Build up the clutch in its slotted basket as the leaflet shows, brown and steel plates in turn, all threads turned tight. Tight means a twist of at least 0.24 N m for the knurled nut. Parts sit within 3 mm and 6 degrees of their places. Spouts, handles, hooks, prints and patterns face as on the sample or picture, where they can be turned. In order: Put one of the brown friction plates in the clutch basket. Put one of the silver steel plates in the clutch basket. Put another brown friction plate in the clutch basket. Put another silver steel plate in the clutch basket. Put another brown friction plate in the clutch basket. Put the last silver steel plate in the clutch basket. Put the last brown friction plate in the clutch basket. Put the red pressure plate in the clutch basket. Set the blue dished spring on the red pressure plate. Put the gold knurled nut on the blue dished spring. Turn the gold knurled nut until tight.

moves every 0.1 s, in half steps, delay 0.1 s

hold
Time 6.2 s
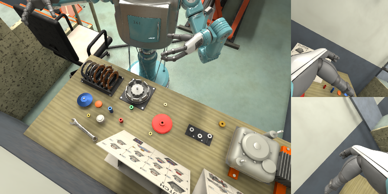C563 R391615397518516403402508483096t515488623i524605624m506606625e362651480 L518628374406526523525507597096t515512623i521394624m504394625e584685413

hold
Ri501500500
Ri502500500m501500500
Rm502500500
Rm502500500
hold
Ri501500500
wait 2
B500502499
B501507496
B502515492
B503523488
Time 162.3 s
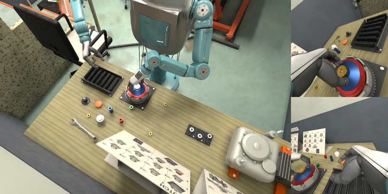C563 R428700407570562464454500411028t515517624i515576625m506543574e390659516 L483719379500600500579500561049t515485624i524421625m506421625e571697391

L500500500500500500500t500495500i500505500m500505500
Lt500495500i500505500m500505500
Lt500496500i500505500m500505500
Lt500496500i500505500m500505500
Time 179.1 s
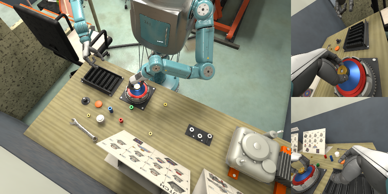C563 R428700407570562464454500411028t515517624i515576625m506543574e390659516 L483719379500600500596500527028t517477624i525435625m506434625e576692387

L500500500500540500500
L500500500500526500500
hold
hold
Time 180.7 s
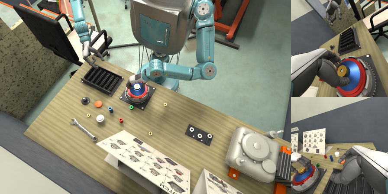C563 R428700407570562464454500411028t515517624i515576625m506543574e390659516 L483719379500600500600500504050t516486624i524421626m506422625e576689385

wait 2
L500500500502468499500
L500500500502434499500
L500500500500418500500
L500498500498420501500
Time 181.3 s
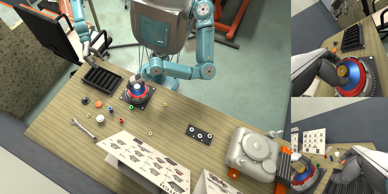C563 R428700407570562464454500411028t515517624i515576625m506543574e390659516 L483719379501600501596499527049t516486624i524421626m506421625e576691387

L500498500498448501500
hold
hold
Lt499497500i500503500m500503500
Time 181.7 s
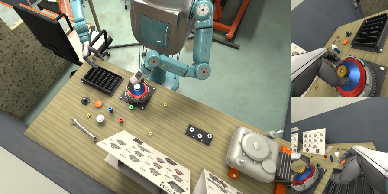C563 R428700407570562464454500411028t515517624i515576625m506543574e390659516 L483719379500600500579500561049t516486624i524421626m506421625e572695390

Lt499495500i500505500m500505500
Lt500495500i500506500m500505500
Lt500495500i500506500m500505500
Lt500496500i500506500m500505500
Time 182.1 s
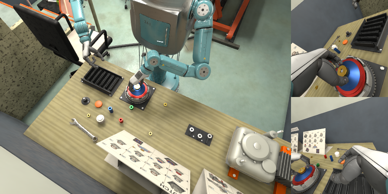C563 R428700407570562464454500411028t515517624i515576625m506543574e390659516 L483719379500600500580500561041t515482625i524425626m506425625e572695390

Lt500496500i500506500m500505500
Lt500501500i500506500m500505500
Li500506500m500505500
Lt500498500i499502500m500501500
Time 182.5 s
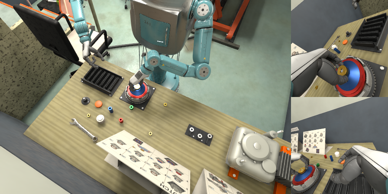C563 R428700407570562464454500411028t515517624i515576625m506543574e390659516 L483719379500600500580500560033t515480625i524432626m506431625e572695390

Lt501481496i498508497m500506497
Lt503466489i497515494m499513494
Lt505457482i497522492m499519492
Lm499518492
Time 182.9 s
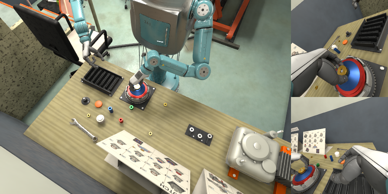C563 R428700407570562464454500411028t515517624i515576625m506543574e390659516 L483719379500600500580500560030t515478624i524433625m506433625e572695390

Lt504459483i497522492m499519492
L499500498500502500500
L499500498500518500500
L499500498500536500500
L499500498500546500500
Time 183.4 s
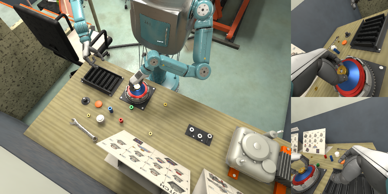C563 R428700407570562464454500411028t515517624i515576625m506543574e390659516 L483719379500600500583500556028t516477624i523434625m505434625e572695390

L500500500500550500500
L500500500501550502500t498458482i498523492m501516493
L500500503501550502500
L500500503500548500500t495459482i499524491m501514493
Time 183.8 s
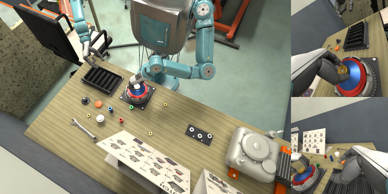C563 R428700407570562464454500411028t515517624i515576625m506543574e390659516 L483719378500600500597500526027t521477624i522433626m504436624e576691386

L498500504500546500500
L500500503500530500500
Lt493460483m501515493
L498500501500504500500
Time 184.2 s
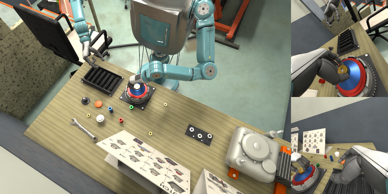C563 R428700407570562464454500411028t515517624i515576625m506543574e390659516 L483719378500600500600500497027t521476624i525433626m504436624e577688384

hold
Lt492460483i495523492
L500500503500512500500
L500500503500528500500
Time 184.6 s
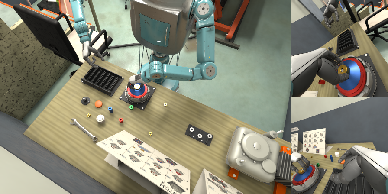C563 R428700407570562464454500411028t515517624i515576625m506543574e390659516 L483719378499600500600501496027t521476624i524433626m505436624e576687384

L500500503500540500500t492460483i497524491
L500500503499546498500
L500500503499546498500t491460483
L500500503502546499500
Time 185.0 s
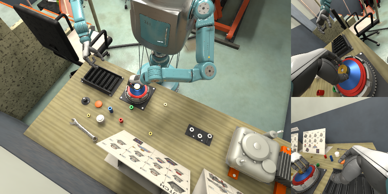C563 R428700407570562464454500411028t515517624i515576625m506543574e390659516 L483719378499600500595501469027t519476624i525433626m505436624e574686383

L500500503502538499500
hold
Lt491460482
hold
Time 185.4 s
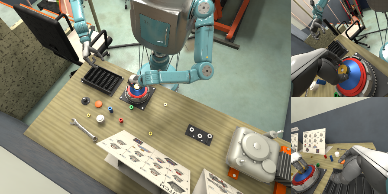C563 R428700407570562464454500411028t515517624i515576625m506543574e390659516 L483719378499600501588501452027t518476624i526433626m505436624e570684381

hold
L500500503499520498500
L500500503499536498500
L501500502500542500500t491460482
L501500502500540500500
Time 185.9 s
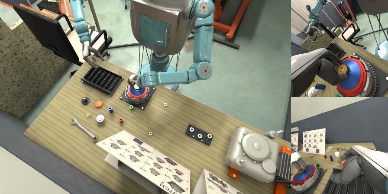C563 R428700407570562464454500411028t515517624i515576625m506543574e390659516 L483719378500600500580500440027t518476624i526433626m505436624e568683381

L503500503499528498500
hold
Lt494462483
Lt508472489i495525490
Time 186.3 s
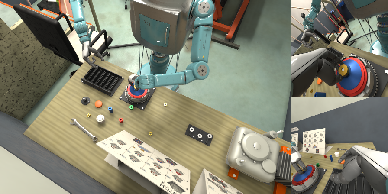C563 R427701407570562464454500411028t515517624i515576625m506543574e390659516 L482719378499600500571501429010t499462618i526434625m506439623e564682380

L512498498t518482494i495524492m500515493
Lt514492499i496518494m500512495
Lt509508505i498504498m499499499
L515500495500500497500t509532510i498488500m499484502
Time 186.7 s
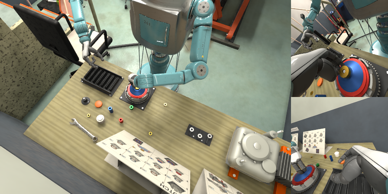C563 R427701407570561464454500411028t515517624i515576625m506543574e390659517 L481719379499600500570501428000t504446614i526439626m508442623e563682380

Lt508537510i500484500m500480502
L515504495t512542509i500481500m500483502
Lt516543506i499490500
Lt520546505i499497500
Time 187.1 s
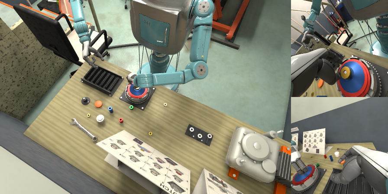C563 R427701407570561464454500411028t515517624i515576625m506543574e390659516 L480718380498600500569502427024t502461618i525421625m507422625e563681380

Lt521548504
Lt525548501
Lt527549499
Lt527552498
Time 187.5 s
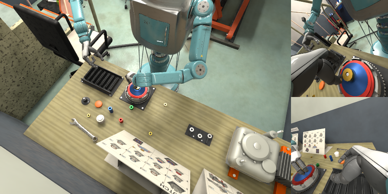C563 R427701408570561463454500411028t515517624i515576625m506543574e390659517 L479717381496600500567503426033t503469621i524420625m506421625e561681380

Lt527550497
Lt510510498
Lt492481504
Lt489475505
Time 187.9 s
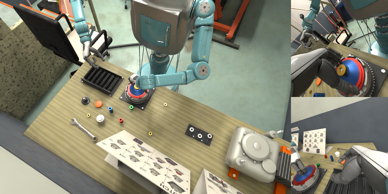C563 R428700407570562464454500411028t515517624i515576625m506543574e390659516 L484719379500600500569500428076t528512621i524420625m506420625e564682380

Lt492480502
Lt495488500
Lt497494499
L499500498
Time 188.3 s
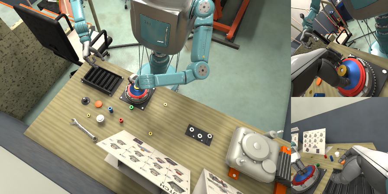C563 R428700407570562464454500411028t515517624i515576625m506543574e390659516 L483719379500600500570500428052t517488625i524420625m506420625e564682380

hold
hold
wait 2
L500502500500494500500
L500502500500460500500
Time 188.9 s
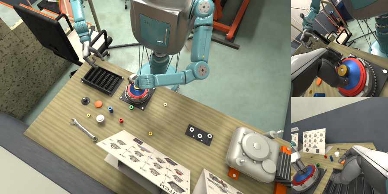C563 R428700407570562464454500411028t515517624i515576625m506543574e390659516 L483719378500600500570500429051t516486624i524420625m506420625e564681380

L500500500500426500500
L502500499500408500500
L500500500500404500500
L498500501500404500500
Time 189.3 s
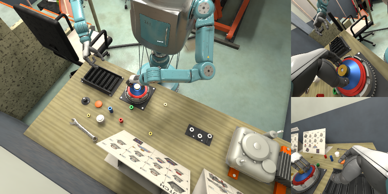C563 R428700407570562464454500411028t515517624i515576625m506543574e390659516 L483719378500600500596500474051t515486624i524420625m506420625e573685382

L498500501501410502500
L500498500501442502500
hold
L499500498500496500500
